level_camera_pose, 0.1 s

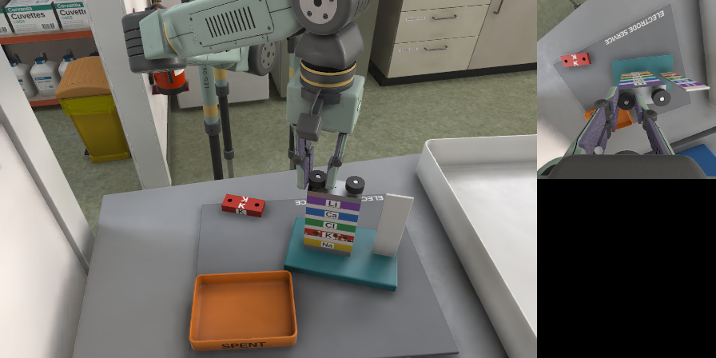R 65 373 424, 0 100 0, 94 0 -35, 25. Base. Camera 559, -1 67 74, 100 2 0
R516593356500600500594500465025 B500500500

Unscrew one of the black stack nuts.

R516593356500600500599500516014
